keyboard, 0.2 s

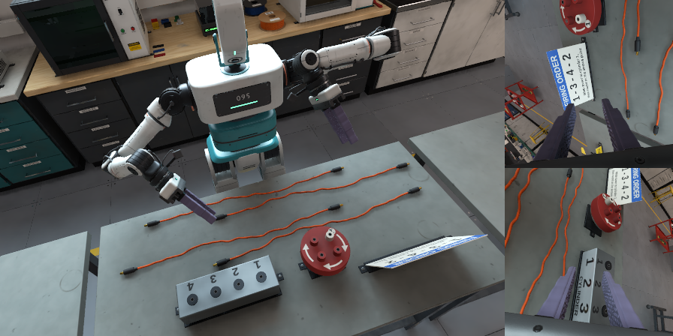R -193 752 455, 69 65 -33, 22 -62 -75, 44. L 236 631 629, 47 71 -52, -21 66 72, 44. Base. Camera 951, -7 76 65, 100 9 0

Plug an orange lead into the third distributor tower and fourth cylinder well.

R> d14 f19 s16 k2 e2 j10 L> d42 f32 s3 i5 q6 l7
